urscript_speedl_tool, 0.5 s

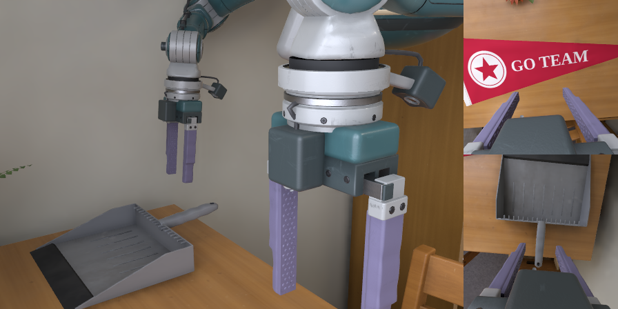R -104 275 875, -8 99 -6, -55 0 83, 55. L 64 201 315, 0 100 0, -55 0 83, 80. Camera 1174, -1 27 96, 100 2 0

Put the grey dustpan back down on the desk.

speedl(in_tool([0.000, -0.001, -0.001, 0.00, 0.00, 0.00]), a=5) # right
rq_move(81) # right
speedl(in_tool([0.000, 0.000, 0.000, 0.00, 0.00, 0.00]), a=5) # left
rq_move(0) # left
